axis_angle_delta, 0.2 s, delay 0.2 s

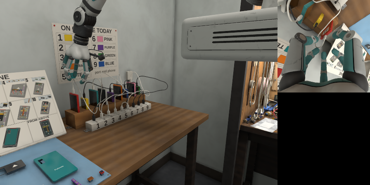R 732 138 238, 33 7 -94, 19 97 14, 46, tips 0 -37 147, 48 -16 147, 20 28 146, -13 18 146, -21 -7 146. Base. Camera -32 560 354, 65 -72 -23, -74 -67 -1

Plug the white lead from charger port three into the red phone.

position: -0.9 -0.2 1.8; rotation: -0.29 0.96 0.00 2.8; gripper: 4.6; thumb: 0.0 0.0 0.0; index: 0.0 0.0 0.0; middle: 0.0 0.0 0.0; ring: 0.0 0.0 0.0; little: 0.0 0.0 0.0
base: 0.0 0.0 0.0
